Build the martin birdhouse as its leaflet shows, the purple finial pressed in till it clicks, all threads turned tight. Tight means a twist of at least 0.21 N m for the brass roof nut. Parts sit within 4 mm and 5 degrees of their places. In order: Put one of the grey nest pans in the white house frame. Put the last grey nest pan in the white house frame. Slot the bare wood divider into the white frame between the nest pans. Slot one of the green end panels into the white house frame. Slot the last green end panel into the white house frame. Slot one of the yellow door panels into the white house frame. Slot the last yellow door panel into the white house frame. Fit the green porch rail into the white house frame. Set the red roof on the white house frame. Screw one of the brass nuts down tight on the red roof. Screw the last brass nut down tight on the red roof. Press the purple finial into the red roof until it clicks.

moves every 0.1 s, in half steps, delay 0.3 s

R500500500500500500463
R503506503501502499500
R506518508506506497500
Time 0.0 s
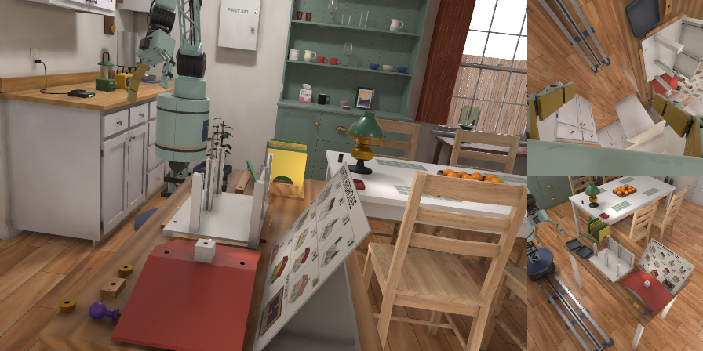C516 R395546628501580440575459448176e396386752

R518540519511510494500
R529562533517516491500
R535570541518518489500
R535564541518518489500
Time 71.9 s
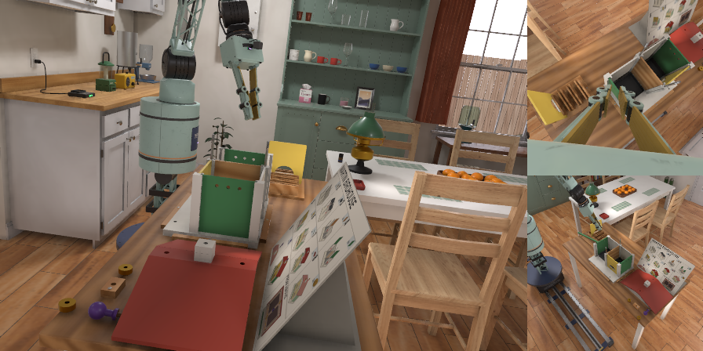C516 R491546599528590467427498431020e430385700

R544528602506460500500
R543534600504460498500
R542538599504460498500
R542540599504462498500
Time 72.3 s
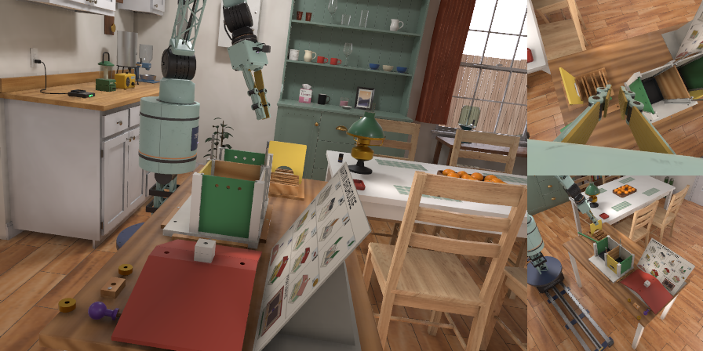C516 R500549620536590477449498414020e432383706

R540542592504464498500
R536544575504470498500
R533546558504476498500
R527542533504486498500
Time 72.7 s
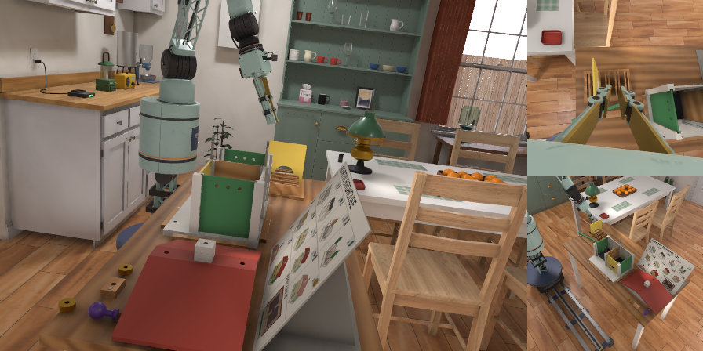C516 R508556640540591488474499403020e437383708

R517534514
R509522503503498500500
hold
hold
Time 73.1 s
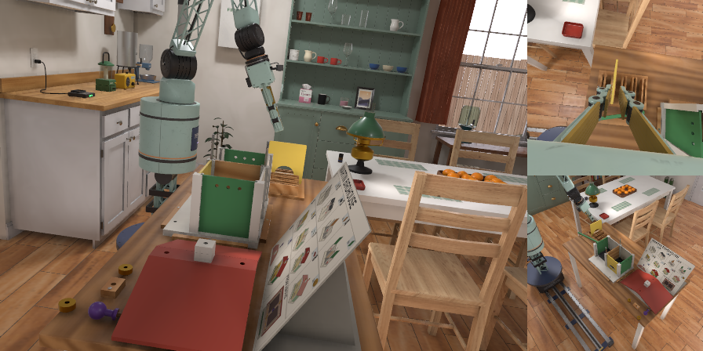C516 R515564653542591495490499400020e444387706

hold
hold
R510518498
R517536497
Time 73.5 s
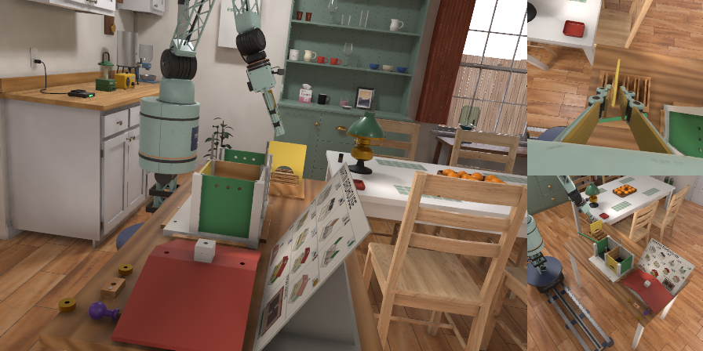C516 R516567653542591497491500400020e446388704

R525552496
R527552498499500499500
R524546498
R518538498
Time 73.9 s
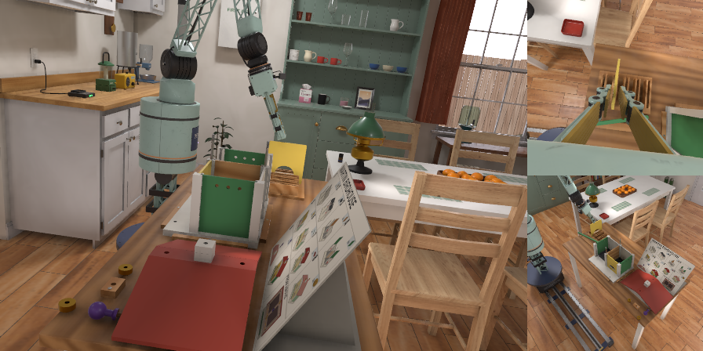C516 R519572652542591497491501400020e448391701

R507518498
hold
hold
R500498500500500500480
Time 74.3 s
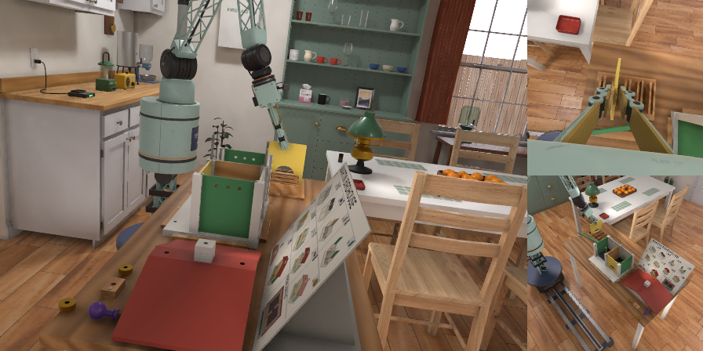C516 R523581652542591497491500400020e456398696

hold
hold
hold
hold
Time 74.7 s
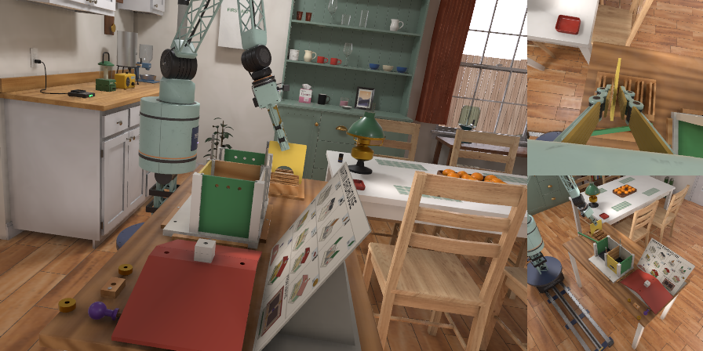C516 R523581652542591496491500400014e456398695

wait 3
R500482500
R500460500
R496428499500502500500
R493410490500506500500
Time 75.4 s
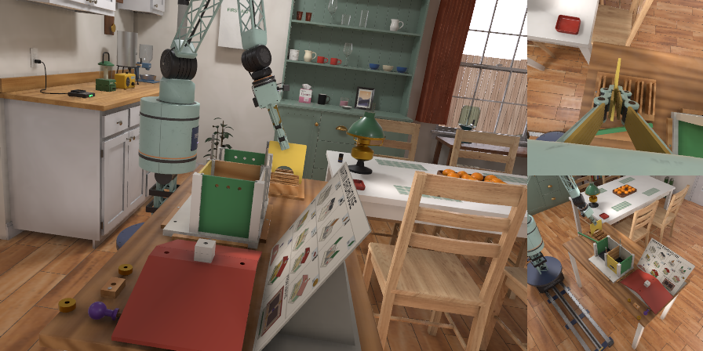C516 R523581652542591496491500400005e456398695

R476408470500518500500
R461418448500530500500
R452430431500540500500
R448438427500544500500
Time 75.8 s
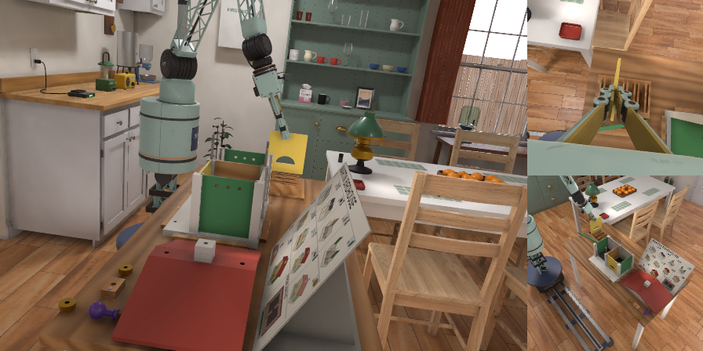C516 R523568651542591495489500401005e450391703

R448444427499544501500
R448446430499542501500
R453450434499540501500
R454456438499538501500
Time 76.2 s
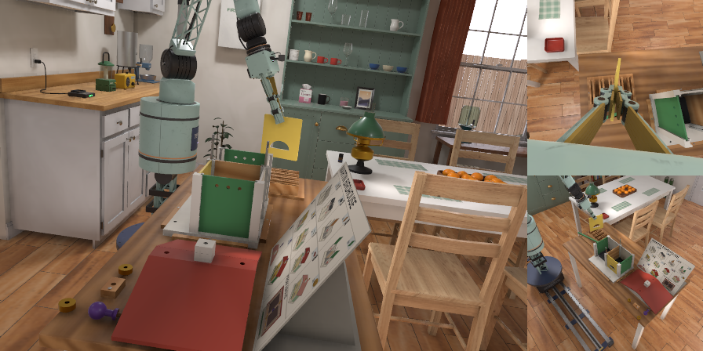C516 R513553639540590486465501406005e438383710

R455460436497538503500
R454462435497540503500
R454466435497540503500
R453470434497540500500
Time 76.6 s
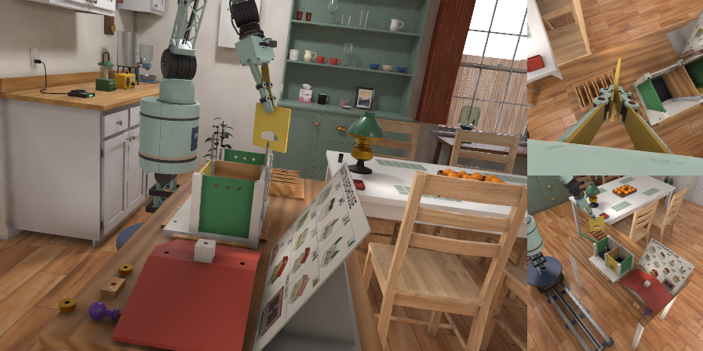C516 R503542625535591476440502420005e431379714

R450472434497540500500
R448478430499542501500
R445482427497546503500
R444484423497548503500
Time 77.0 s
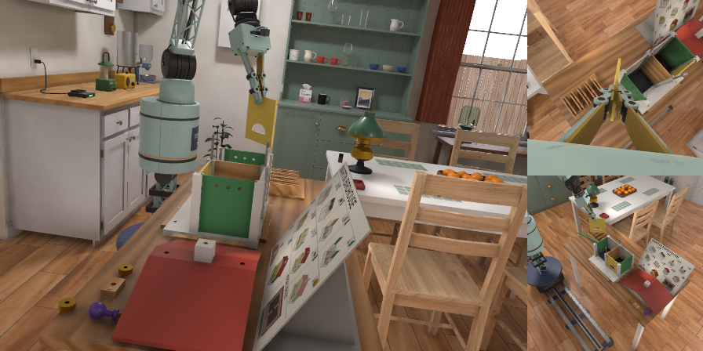C516 R493535612526591467420501439005e428378715

R444486423497548503500
R444486423497546503500
R444488423497546503500
R448494430497542503500
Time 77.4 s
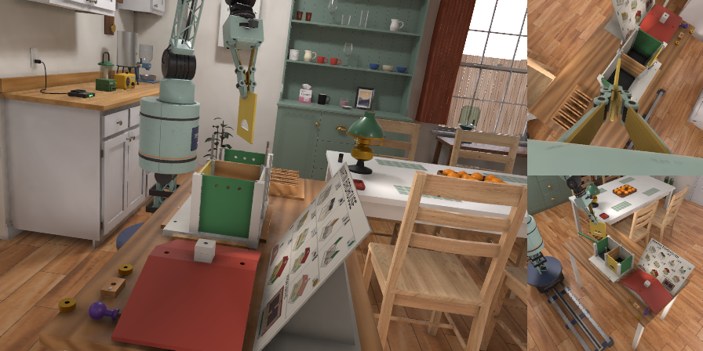C516 R482530597515591461406502467005e427379711

R458510436497534503500
R473522450496524502500
R486532468496512502500
R495528485
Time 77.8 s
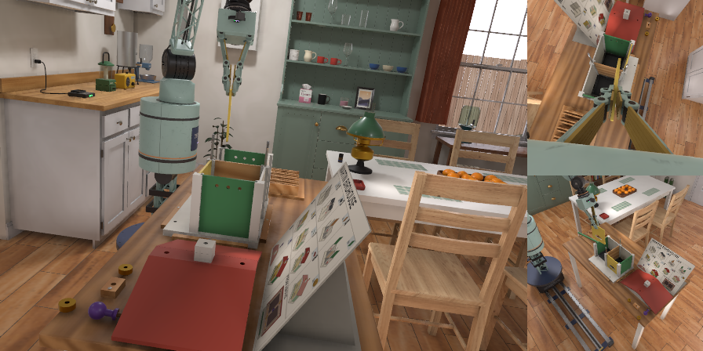C516 R470528582502591459400501498005e427383704

hold
hold
R500500503
hold
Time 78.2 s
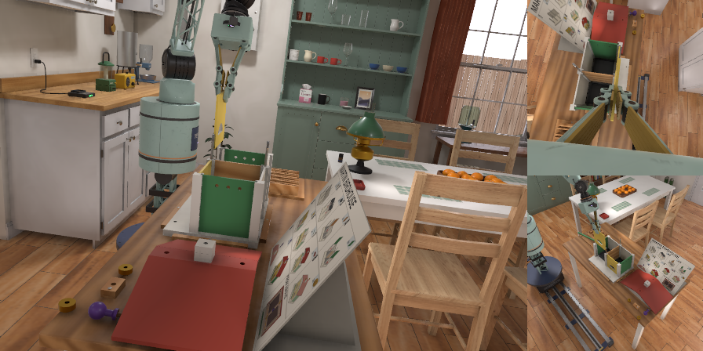C516 R466533574497591458400500509005e429387697

hold
hold
R500512497500502500500
R498524496
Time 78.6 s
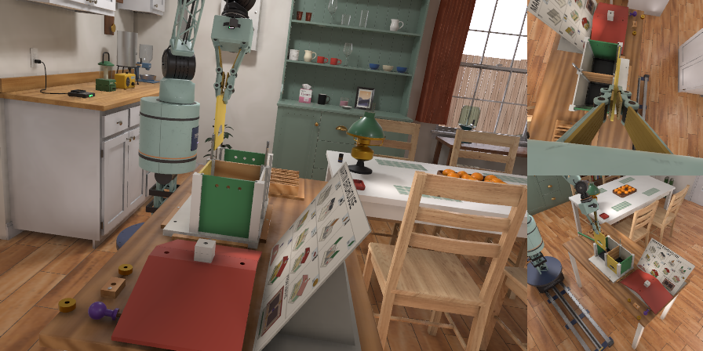C516 R466533575497591458400500508005e429387697

R500532494
R499532499
R500534500
R500538500
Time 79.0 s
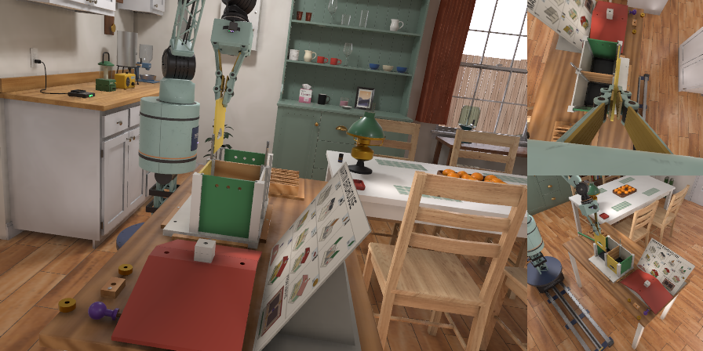C516 R466536574496591458400500509005e430388695

R500550500
R500568500
R500586500
R500590500
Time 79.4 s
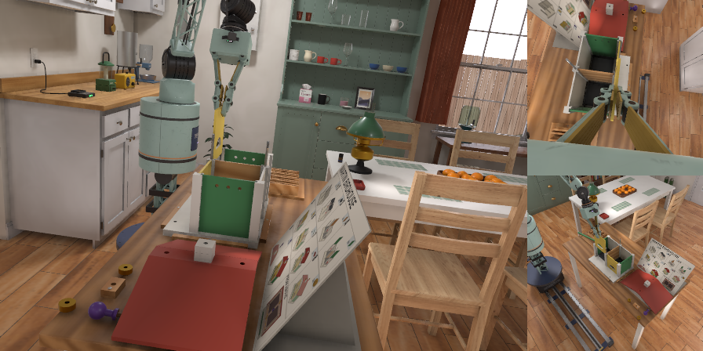C516 R466544574496591458400500509005e431391692

R501590501
R501590501
R500578503
R499560501
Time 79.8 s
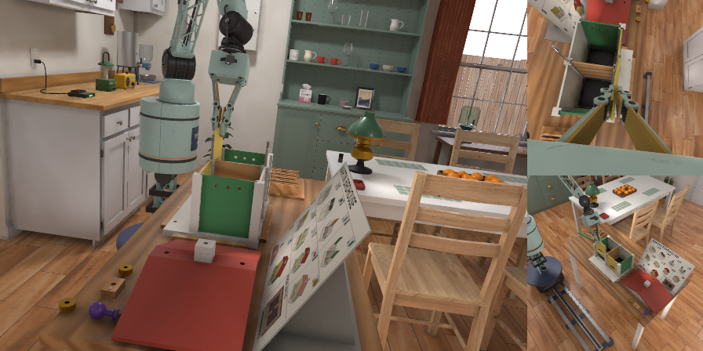C516 R466561574496591458400500509005e435397684

R499542501
R499530501
R500516500
hold
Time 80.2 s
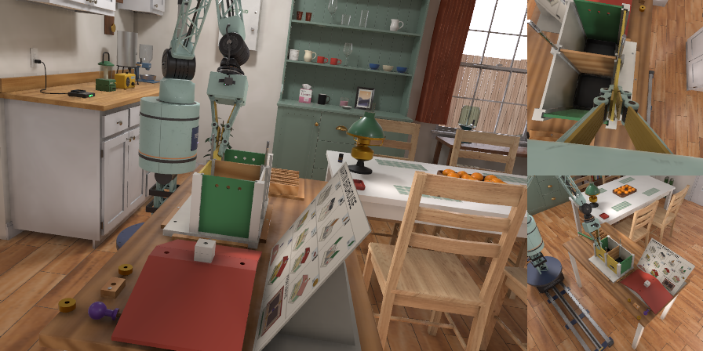C516 R466576574496591458400500509005e439405675

hold
R500502500500500500514
hold
hold
hold
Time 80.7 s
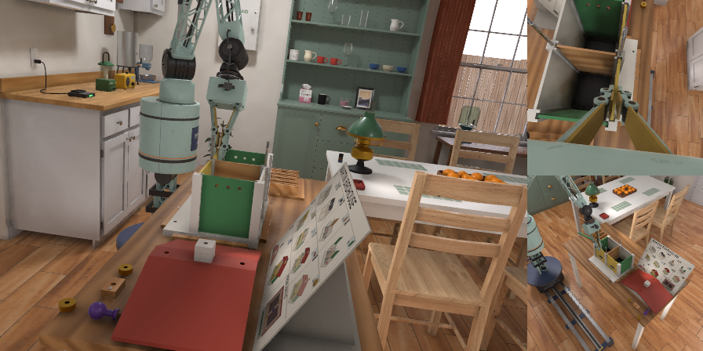C516 R466579574496591458400500509005e440408673

hold
hold
hold
hold
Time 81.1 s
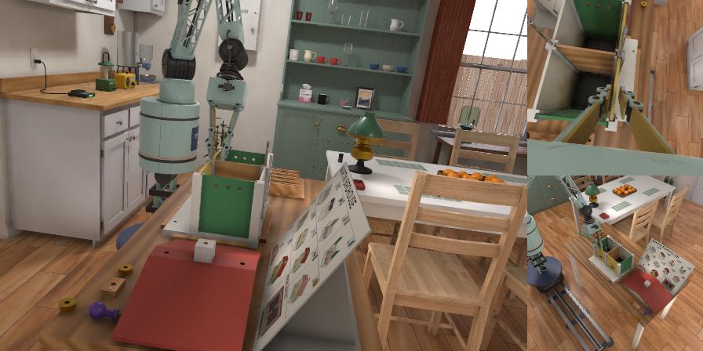C516 R466579574496591458400500509020e440408673

R500492500
R500482500
R501464501
R504450504500500500512
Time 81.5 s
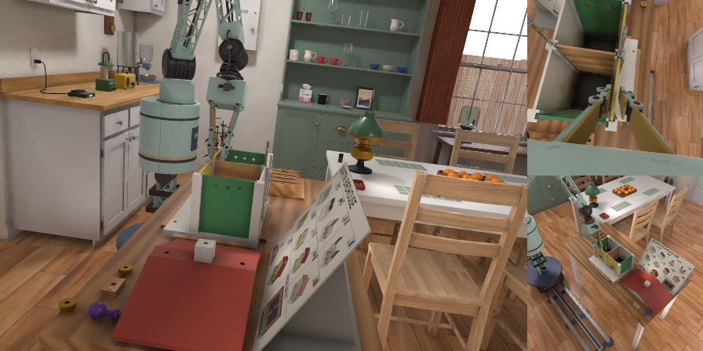C516 R466579574496591458400500509020e440408673

R512434514503500500500
R521426525504498498500
R538418544504496496500
R552414562505494494500
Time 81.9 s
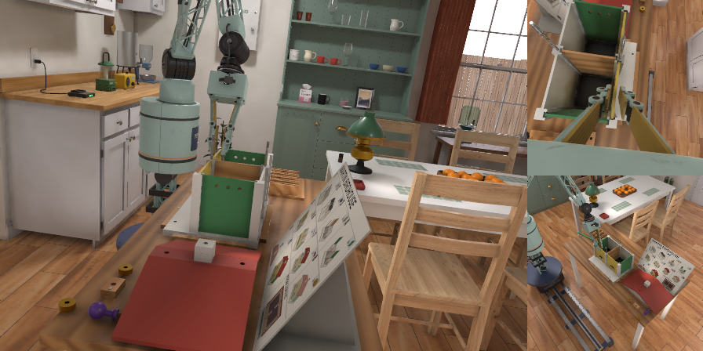C516 R467573574496590457400500509020e439404677

R563414576507494493500
R569418581510492493500
R572426587511490488500
R575434592512488487500
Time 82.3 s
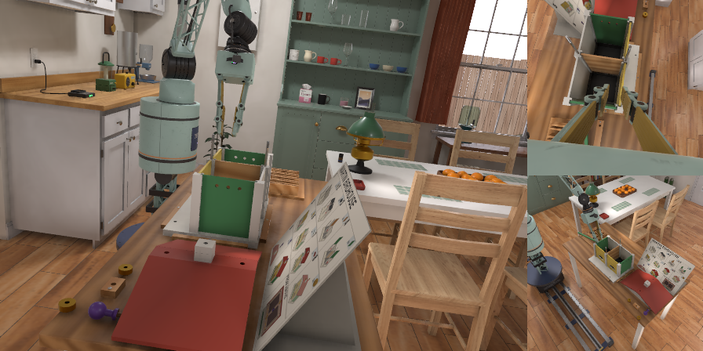C516 R474556582500591459400503507032e437394690

R577450596512486484500
R585472599512486484500
R585508599512486484500
R583540599509486484500
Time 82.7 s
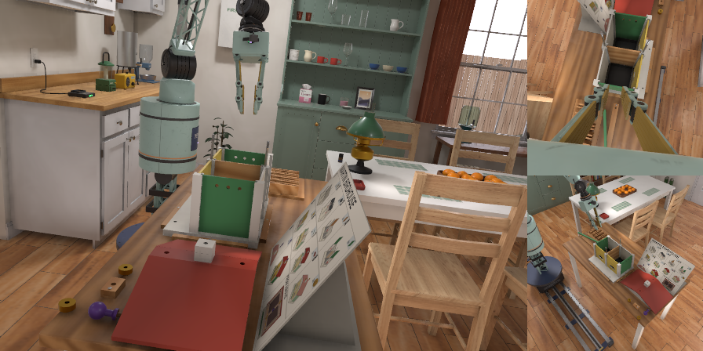C516 R488540600508593464400509501032e435384706

R574568594508488486500
R561580593507490487500
R548590592504492490500
R533592588501494493500
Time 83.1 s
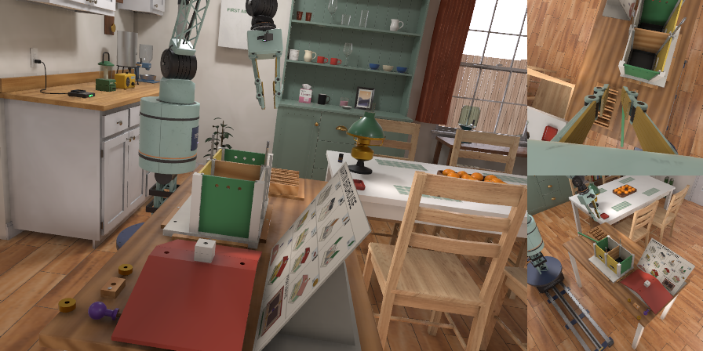C516 R505540620520593470402519492032e438380715

R517578576
R503560558500498500500
R499546548
R499544545500500503500
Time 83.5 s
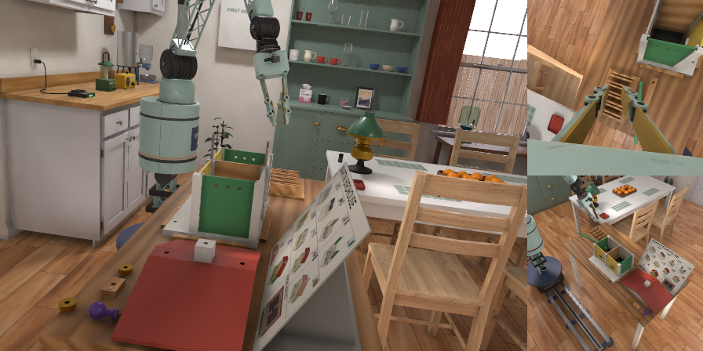C516 R516557638528592472404525488032e447384714

R497538535500500503500
R492526529499500504500
R489518520499500504500
R486520517497500506500
